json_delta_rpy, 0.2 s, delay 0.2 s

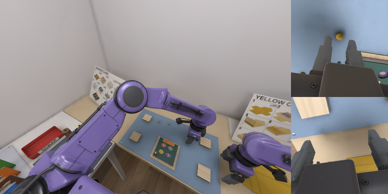R 387 -249 72, 0 0 -100, 100 -9 0, 94. L 479 -97 51, 0 0 -100, -100 10 0, 27. Base. Camera 129 32 591, 71 29 -64, 38 -92 0

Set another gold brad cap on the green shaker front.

{"left": {"position": {"x": -0.1, "y": -0.4, "z": -10.1}}}
